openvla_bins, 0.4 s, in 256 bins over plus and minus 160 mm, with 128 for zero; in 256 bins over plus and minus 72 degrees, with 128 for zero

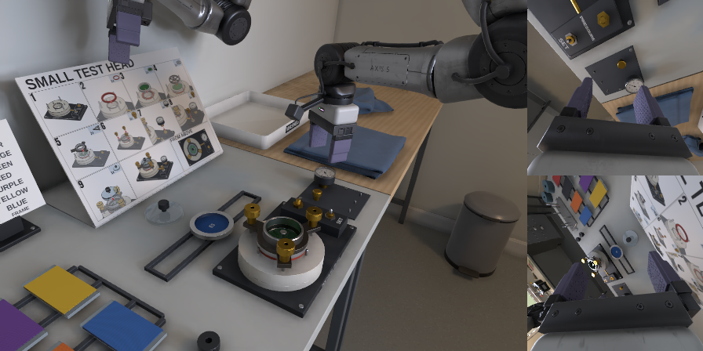R -261 -238 705, -1 100 -7, -48 5 88, 94. L 132 -57 783, -5 87 49, -41 -46 78, 66. Base. Camera 464, 6 -87 -49

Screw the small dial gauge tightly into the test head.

128 128 128 128 128 128 255 138 121 175 133 54 87 178 128 128 128
